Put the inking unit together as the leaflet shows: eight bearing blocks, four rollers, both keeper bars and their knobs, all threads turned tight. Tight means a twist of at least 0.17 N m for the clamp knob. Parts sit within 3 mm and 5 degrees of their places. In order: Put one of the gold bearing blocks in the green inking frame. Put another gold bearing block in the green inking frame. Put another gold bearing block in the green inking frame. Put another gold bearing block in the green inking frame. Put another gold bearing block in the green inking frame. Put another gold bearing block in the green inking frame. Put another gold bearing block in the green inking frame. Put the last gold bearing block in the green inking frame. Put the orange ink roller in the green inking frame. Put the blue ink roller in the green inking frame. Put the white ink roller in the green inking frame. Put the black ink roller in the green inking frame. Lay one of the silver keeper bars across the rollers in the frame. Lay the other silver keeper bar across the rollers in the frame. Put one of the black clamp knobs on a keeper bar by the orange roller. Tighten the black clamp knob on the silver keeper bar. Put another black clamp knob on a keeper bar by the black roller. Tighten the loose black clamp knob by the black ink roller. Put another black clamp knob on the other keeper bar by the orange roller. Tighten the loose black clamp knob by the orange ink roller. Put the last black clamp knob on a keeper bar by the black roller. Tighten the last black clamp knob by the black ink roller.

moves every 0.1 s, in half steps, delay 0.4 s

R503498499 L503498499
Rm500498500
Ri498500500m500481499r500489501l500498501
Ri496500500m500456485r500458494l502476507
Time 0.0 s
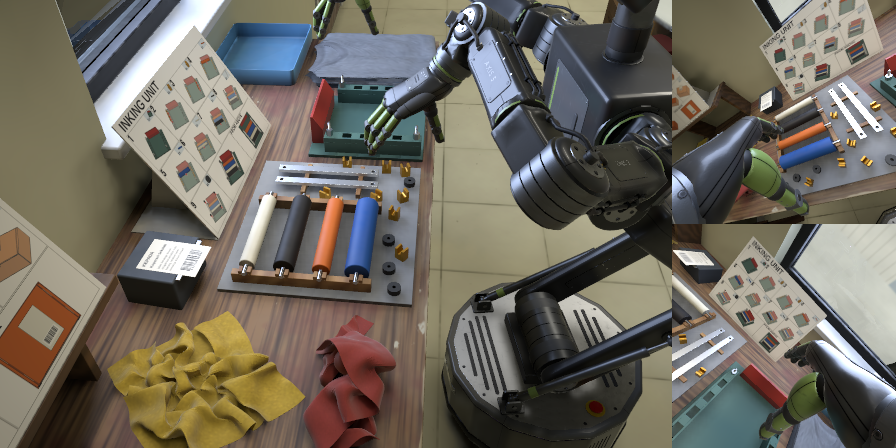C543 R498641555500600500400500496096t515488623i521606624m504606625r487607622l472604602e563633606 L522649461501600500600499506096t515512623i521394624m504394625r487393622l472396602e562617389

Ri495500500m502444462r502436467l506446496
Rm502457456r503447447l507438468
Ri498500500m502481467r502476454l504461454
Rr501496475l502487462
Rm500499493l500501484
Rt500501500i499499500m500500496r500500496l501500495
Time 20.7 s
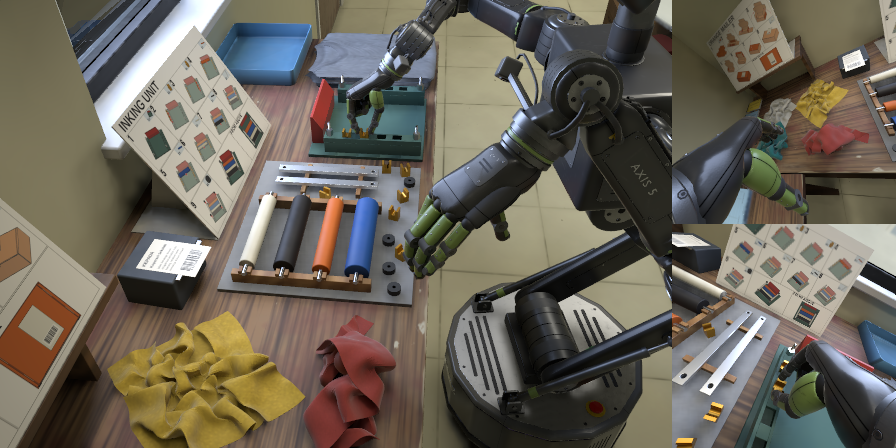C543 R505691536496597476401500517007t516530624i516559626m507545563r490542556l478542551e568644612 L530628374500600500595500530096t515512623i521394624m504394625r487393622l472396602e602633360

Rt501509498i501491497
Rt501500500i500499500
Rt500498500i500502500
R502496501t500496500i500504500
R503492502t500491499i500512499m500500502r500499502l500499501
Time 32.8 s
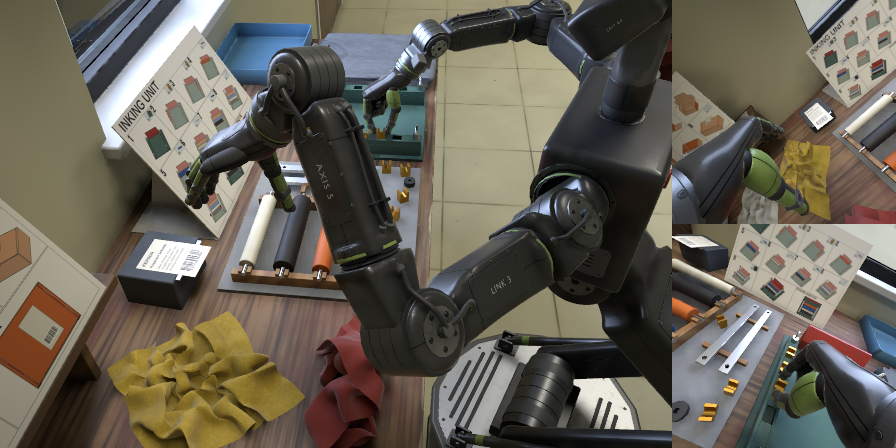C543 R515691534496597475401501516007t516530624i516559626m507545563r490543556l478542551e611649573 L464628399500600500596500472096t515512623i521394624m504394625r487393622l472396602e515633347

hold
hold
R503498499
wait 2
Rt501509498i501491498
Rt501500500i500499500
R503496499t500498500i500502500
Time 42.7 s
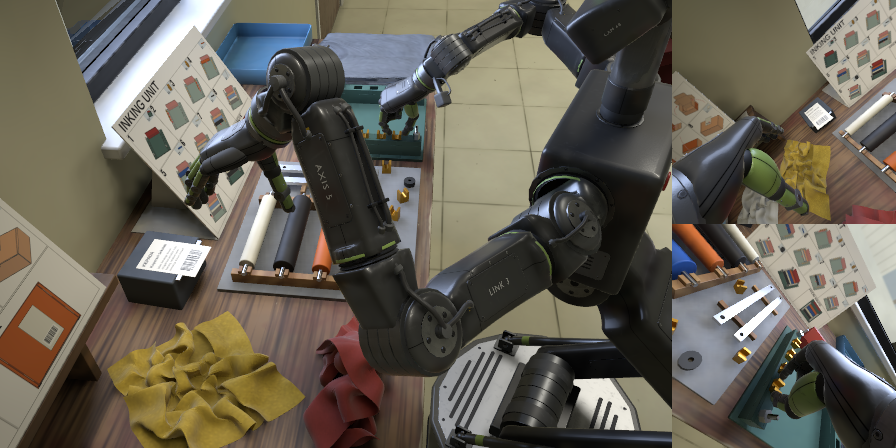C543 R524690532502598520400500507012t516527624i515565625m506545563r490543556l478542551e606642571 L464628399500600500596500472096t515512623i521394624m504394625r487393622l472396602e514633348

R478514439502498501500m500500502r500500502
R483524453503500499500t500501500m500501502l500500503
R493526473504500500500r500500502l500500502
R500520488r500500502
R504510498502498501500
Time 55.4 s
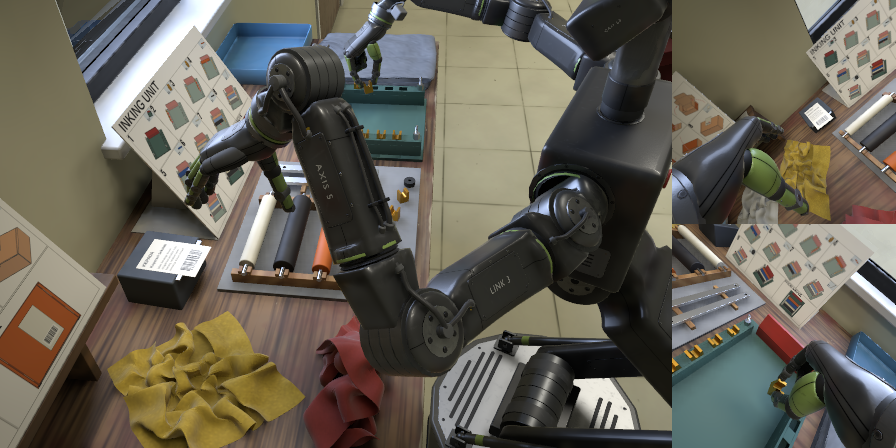C543 R510681577513598486401512491007t515529624i516558626m507545563r490542556l478541551e598644569 L464628399500600500596500472096t515512623i521394624m504394625r487393622l472396602e515633347

R505518515498518499500
hold
Rt503518495r500501500
hold
hold
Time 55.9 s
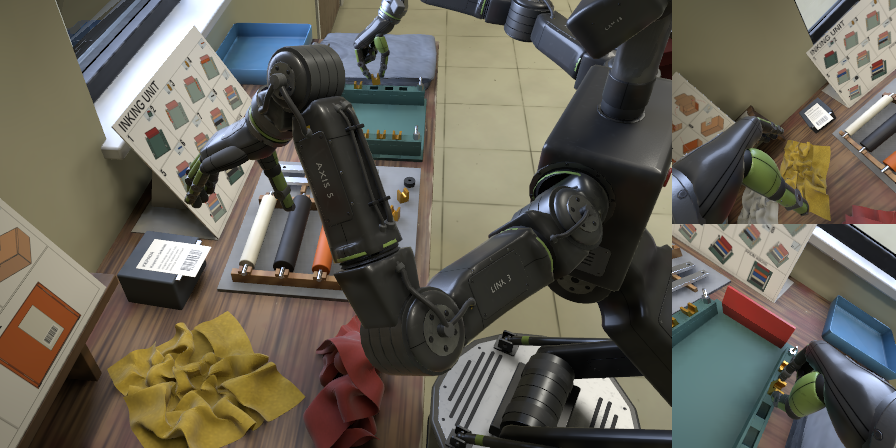C543 R514687591513597480402515511007t515529624i516558626m507545563r490542556l478541551e599645569 L464628399500600500596500472096t515512623i521394624m504394625r487393622l472396602e515632347

R497498498503504499500
R491500499504508500500
R493506500
R499510502502502501500
R499508506
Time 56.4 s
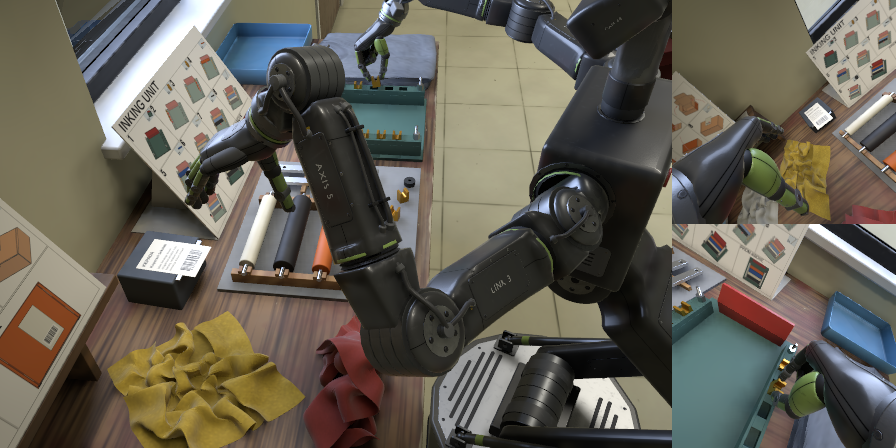C543 R514687591512597479402515514007t516529624i516558626m507545563r490543556l478541551e600645570 L464628399500600500596500472096t515512623i521394624m504394625r487393622l472396602e515633347

R498502508502500501500
R499504502510500506500
R503504495523500513500
R509506489529500517500
R510506487528500519500
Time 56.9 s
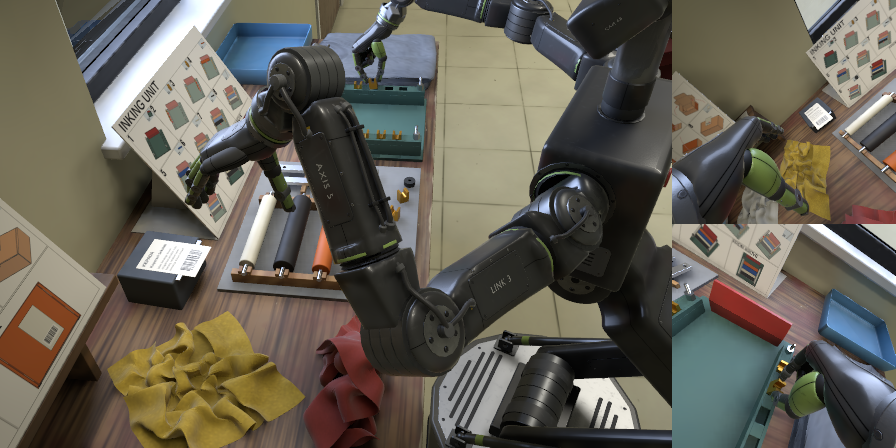C543 R512689592511598481403515517007t516529624i516558626m507545563r490543556l478541551e599646569 L464628399500600500596500472096t515512623i521394624m504394625r487393622l472396602e515633347

R508504491518500513500
hold
hold
R501498498
hold
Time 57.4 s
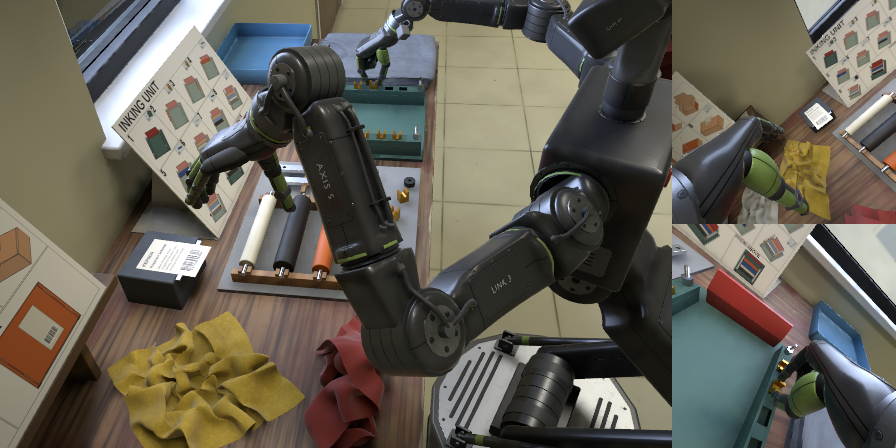C543 R513691591499600502402499518008t516528624i516558626m507545563r490543556l478541551e611647573 L464628399500600500596500472096t515512623i521394624m504394625r487393622l472396602e515633347

hold
Rt501509498i501492498
R502498501498500499500t500499500i500499500
R502496501t500498500i500502500
Rt500496500i500504499
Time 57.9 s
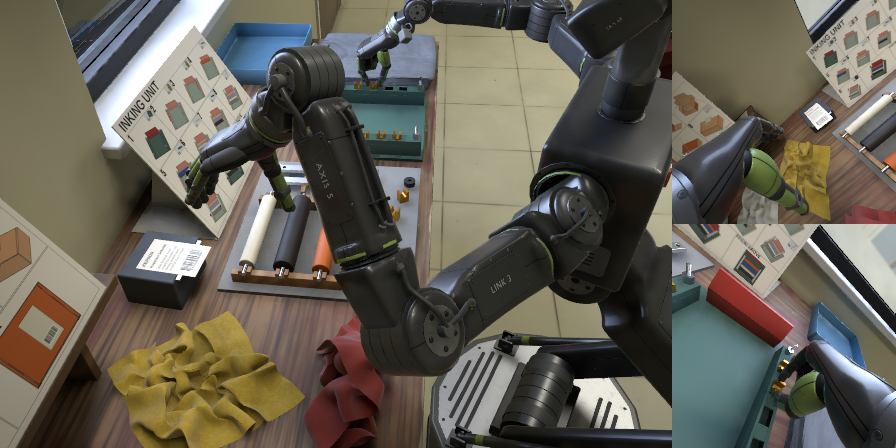C543 R513691590499600502402499518008t516528624i516558626m507545563r490543556l478541551e612647573 L464628399500600500596500472096t515512623i521394624m504394625r487393622l472396602e515633347

R504490498502500501500t500491500i499514499m500500502r500499502l500499501
R505484496t500490499i499514499m500497504r500497503l501498505
R506472482t499496500i499510500m499499506r500498506l500499504
R505462464500504500500t500501500i500503500m499500506r500499504l501498504e512478500
R507468432500506500500t500503500m500500506l501499504e513476501
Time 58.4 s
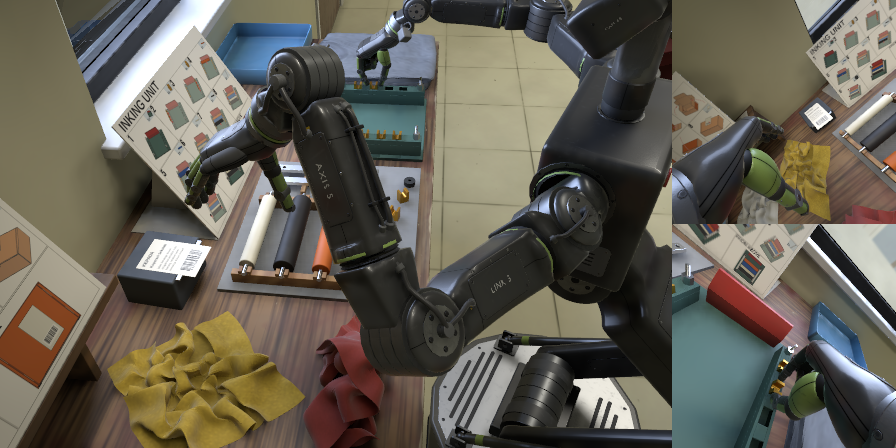C543 R513690590499600502402499518015t516524625i516563625m507545563r490543556l478541551e611647573 L464628399500600500596500472096t515512623i521394624m504394625r487393622l472396602e515633347

R507482407498506499500t500502500m500500505r500500502l501499504
R507490396498504499500m500500504r500500502l500501503
R507496393500504500500r500500502l500500502
R507498393500506500500r500500502l500500501
R508498394498506499500r500500502e478486494
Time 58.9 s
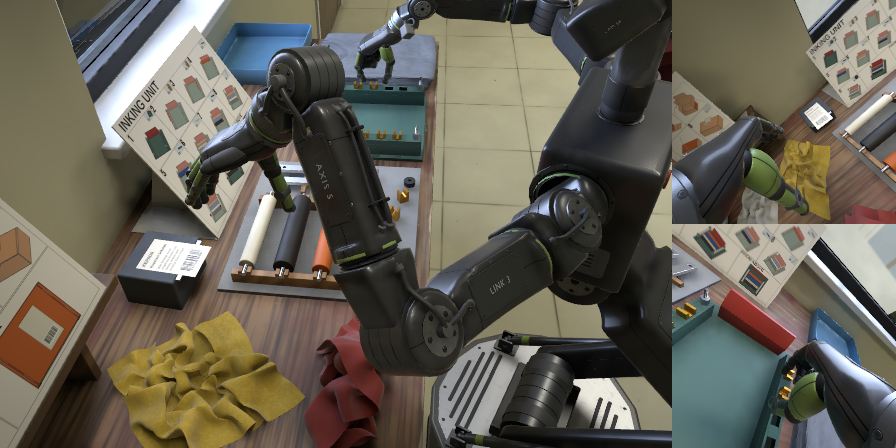C543 R514684577499600502402499521022t516520624i515573625m506543572r490540562l479539557e614643573 L464628399500600500596500472096t515512623i521394624m504394625r487393622l472396602e515633347

R508498394498506499500r500500502e470484492
R508500394498506499500e462486490
R508500394498506499500
R508498394498506499500
R507498396
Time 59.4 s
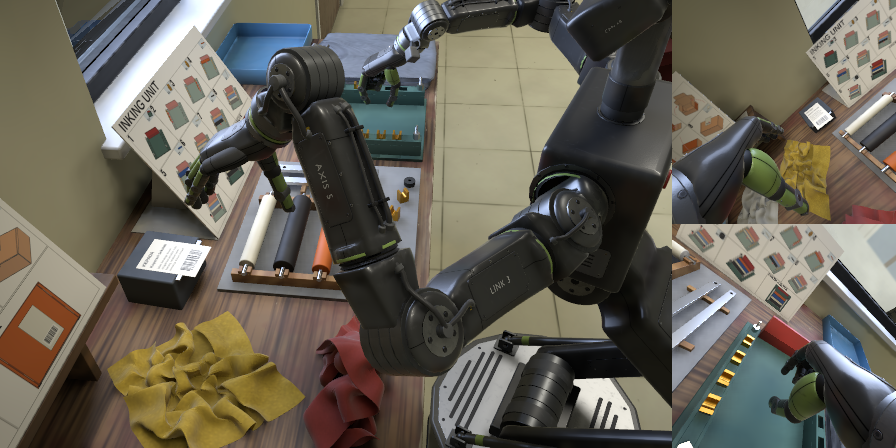C543 R515684548500600502404499526022t516521624i515573625m506543574r490540565l478539559e609640572 L464628399500600500596500472096t515512623i521394624m504394625r487393622l472396602e514633347

R507498396500504500500
R508498394500506500500e427482462
R508498394498506499500e423480453
R510498395498506499500e423480446
R509500397497506501500
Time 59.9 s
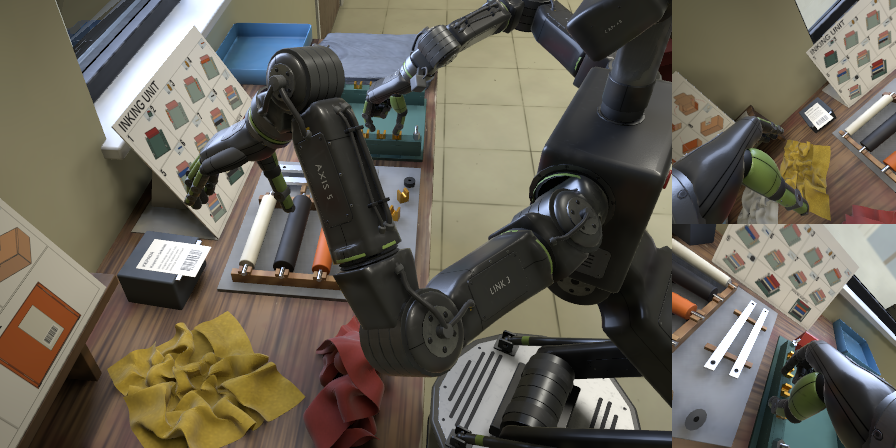C543 R517684522500600501405500530022t516521624i515573625m506543574r490540566l478539559e598638568 L464628399500600500596500472096t515512623i521394624m504394625r487393622l472396602e515633347

R509504397499506502500
R508512398500504500500
R508528414498504499500
R507542437498506499500
R504540465500506500500
